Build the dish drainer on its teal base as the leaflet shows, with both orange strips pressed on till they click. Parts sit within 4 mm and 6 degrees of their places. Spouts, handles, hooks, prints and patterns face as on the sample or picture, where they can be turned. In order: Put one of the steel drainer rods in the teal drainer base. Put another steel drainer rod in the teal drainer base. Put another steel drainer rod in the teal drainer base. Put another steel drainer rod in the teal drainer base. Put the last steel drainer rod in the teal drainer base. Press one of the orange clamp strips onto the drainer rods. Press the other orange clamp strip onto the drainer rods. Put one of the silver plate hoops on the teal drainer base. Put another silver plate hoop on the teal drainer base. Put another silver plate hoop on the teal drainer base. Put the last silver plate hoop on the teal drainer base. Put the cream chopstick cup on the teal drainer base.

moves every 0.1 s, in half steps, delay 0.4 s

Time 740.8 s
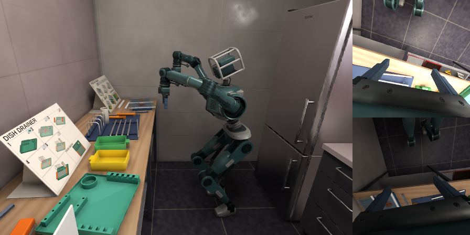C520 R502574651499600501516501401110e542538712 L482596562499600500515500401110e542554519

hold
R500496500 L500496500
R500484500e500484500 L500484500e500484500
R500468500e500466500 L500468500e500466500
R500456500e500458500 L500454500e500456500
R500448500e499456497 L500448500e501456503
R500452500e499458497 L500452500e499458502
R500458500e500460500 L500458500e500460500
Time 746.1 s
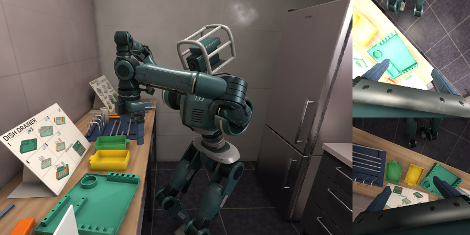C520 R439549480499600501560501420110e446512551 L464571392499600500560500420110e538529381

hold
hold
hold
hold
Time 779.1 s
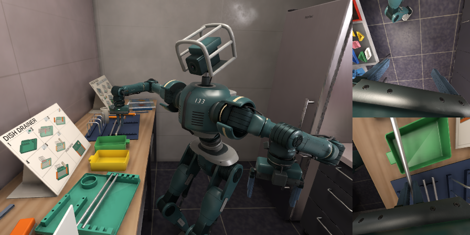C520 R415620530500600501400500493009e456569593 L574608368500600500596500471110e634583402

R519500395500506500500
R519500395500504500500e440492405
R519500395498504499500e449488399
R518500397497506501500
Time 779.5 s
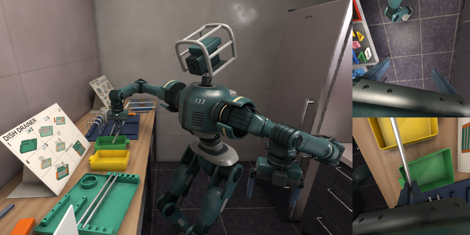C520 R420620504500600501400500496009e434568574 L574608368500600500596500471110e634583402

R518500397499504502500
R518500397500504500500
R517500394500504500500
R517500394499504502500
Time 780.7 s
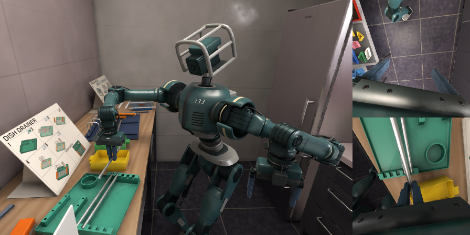C520 R431620433501600501400500508009e421565504 L574608368500600500596500471110e634583402

R510538423
R506544447497502501500
R502540472
R499530490
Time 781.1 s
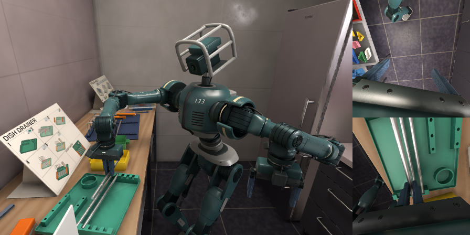C520 R436624411500600502401500511009e431568482 L574609368500600500596500471110e634583402

R498518499
R499512502
R499508502
R500504500
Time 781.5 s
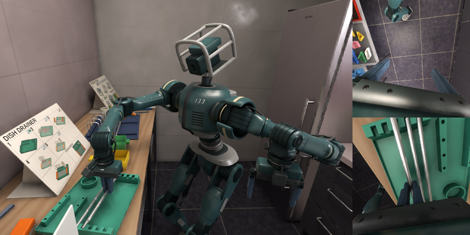C520 R437633400500600501401500513009e437573475 L574609368500600500596500471110e634583402

hold
hold
R500508500
R500518500502500501500
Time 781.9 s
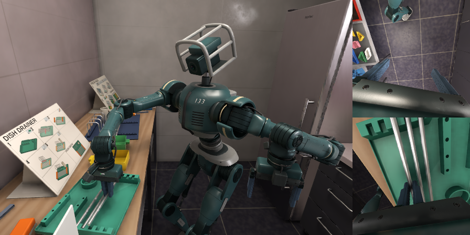C520 R437635400500600500401500513009e437574475 L574609368500600500596500471110e634583402

R500520500
R500516500
R502514501
R502514501
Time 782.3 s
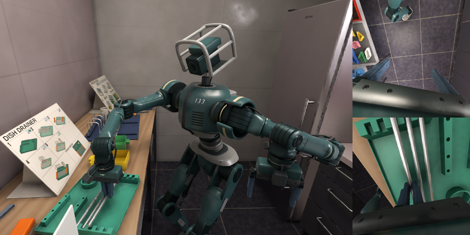C520 R437637400500600501401500513009e437574475 L574609368500600500596500471110e634583402

R500508500
hold
hold
R500504500500500500510
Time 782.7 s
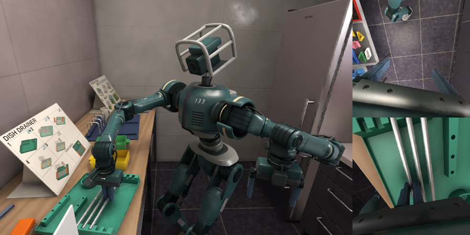C520 R437641400500600501401499513009e438577474 L574609368500600500596500471110e634583402

R500504500500500500506
hold
hold
hold
hold
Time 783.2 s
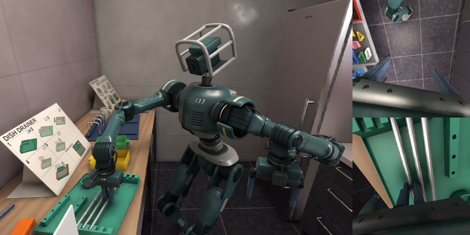C520 R437641400500600501401499513019e438577474 L574609368500600500596500471110e634583402

hold
hold
hold
R500476500
R499452502
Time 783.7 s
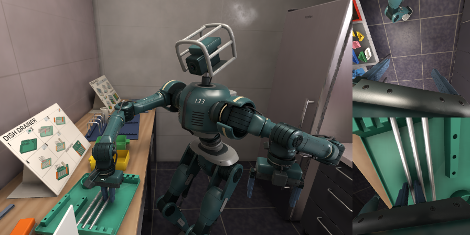C520 R437641400500600501401499513015e438577474 L574609368500600500596500471110e634583402

R496450514
R492458531500498500513
R486466561
R482472586501496498500
R476482602501496498500
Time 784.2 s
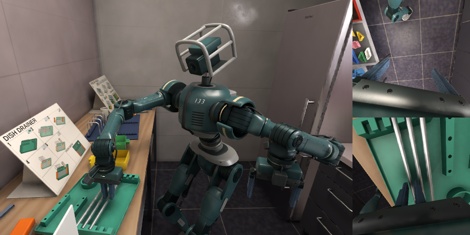C520 R437636400499600501401499513015e437574475 L574609368500600500596500471110e634583402

R474488605501496498500
R476492606501494498500
R476494609
R475498608500496500500
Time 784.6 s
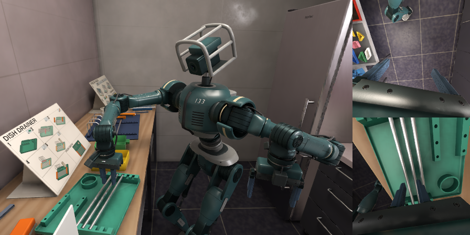C520 R434628416499600501401499510028e425569493 L574609368500600500596500471110e634583402

R475498608500494500500
R475500608
R476500606501496498500
R476500606501494498500e513494607
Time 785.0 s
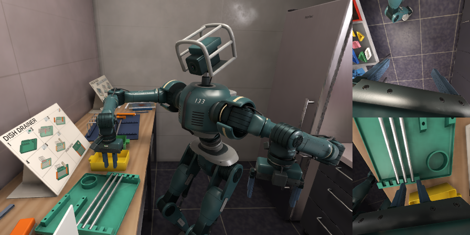C520 R429626437499600500400499507028e419568511 L574609368500600500596500471110e634583402

R476498606
R476498606503496499500
R473498607502494501500
R474498605500494500500
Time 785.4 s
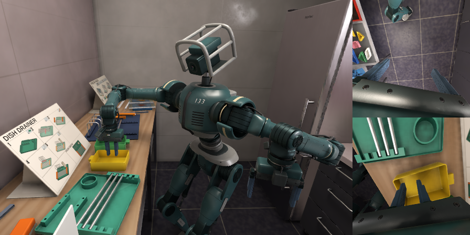C520 R424626460499600500400499504028e418568535 L574609368500600500596500471110e634583402

R476498606
R476500606500496500500
R473500607502496501500
R474498605502496501500
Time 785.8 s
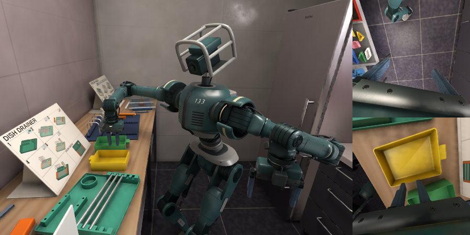C520 R418625484499600500400499500028e425568559 L574609368500600500596500471110e634583402

R474498605501494498500
R473498607501494498500
R473498607502496501500e565504547
R474498605502496501500e562508541
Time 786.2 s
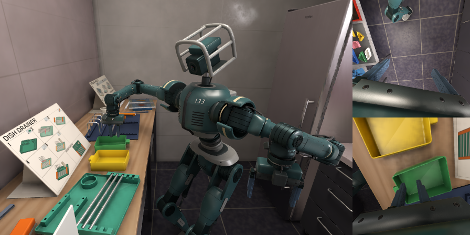C520 R413625508499600500400499496028e438568579 L574608368500600500596500471110e634583402

R474498605500496500500e557508533 Le500496500
R475498608500496500500e552504527
R475500608502494501500e543500521
R476500606502494501500e533500515
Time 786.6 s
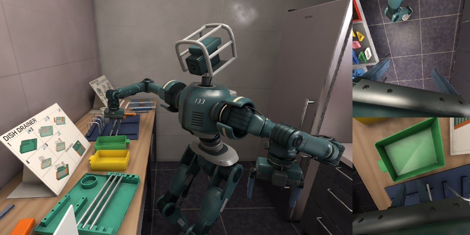C520 R407625535500600500400500492028e456569594 L574609368500600500596500471110e634584402

R475498603502496501500e527502510
R478498588502496501500e517502507
R482500572e508502503
R487500549502498501500
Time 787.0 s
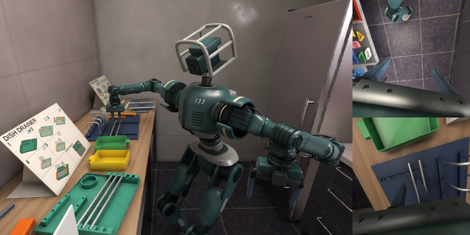C520 R401624559500600500401500489028e466570599 L574609368500600500596500471110e634583402

R493502529
R497506512
R499510502
R501508498
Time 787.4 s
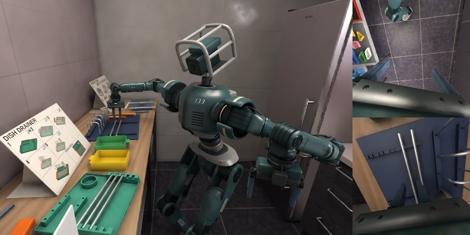C520 R397624577500600500401500486028e469570600 L574608368500600500596500471110e634583402

R501504498
R500502500
hold
hold
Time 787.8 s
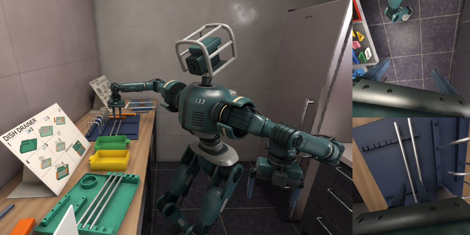C520 R397625579500600500401500486028e469570600 L574609368500600500596500471110e634583402

R504518493
R508538488498500499500
R509550487
R507554486
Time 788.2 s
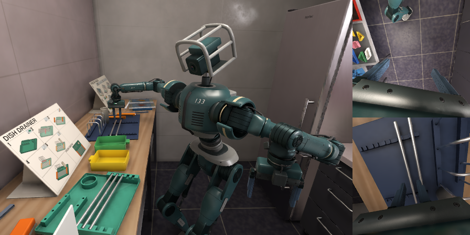C520 R397626579500600500401500486028e469570600 L574609368500600500596500471110e634583402

R507548490
R504536493e497506498
R502530497e498508499
R500524500
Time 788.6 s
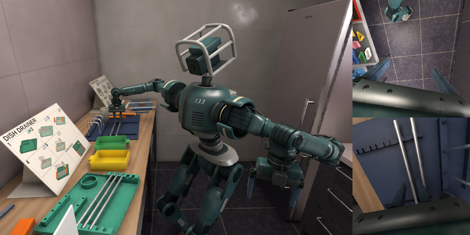C520 R398636576500600500401500486028e469570599 L574609368500600500596500471110e634583402

R502514501
R500504500
hold
R500500500500498500472
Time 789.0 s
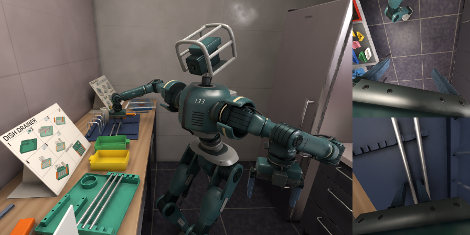C520 R399643576500600500401500486028e468571599 L574608368500600500596500471110e634582402

hold
hold
hold
hold
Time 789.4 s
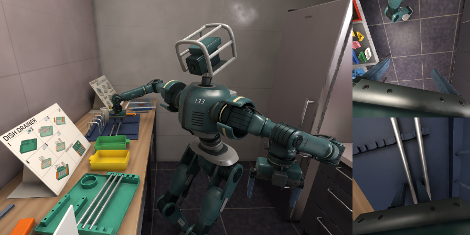C520 R399644576500600500401500486027e468571599 L574609368500600500596500471110e634582402

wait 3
R500476500
R499448497
R501426491
R504414483500502500500e508502503
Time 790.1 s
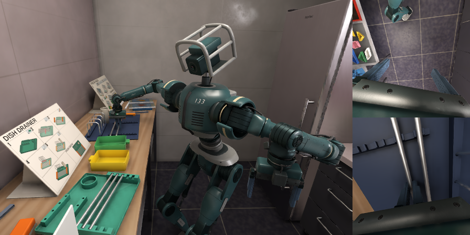C520 R399644576500600500401500485009e468571599 L574609368500600500596500471110e634582402

R509424465
R514444447498502499500
R518466426499504497500
R522484409501504498500
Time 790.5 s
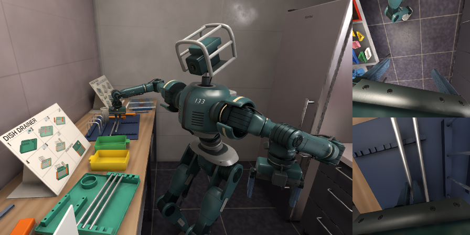C520 R399632574500600500401500485009e470570600 L574608368500600500596500471110e634582402

R526494399500504500500e468502486
R528500396497504501500e462504482
R527500393498504499500
R527500393498506499500
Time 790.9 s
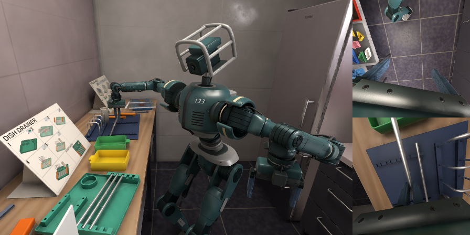C520 R402621564500600500401500487009e468570599 L574608368500600500596500471110e634582402

R528500396498506499500
R528500396500504500500
R528500396500504500500
R528500396498506499500
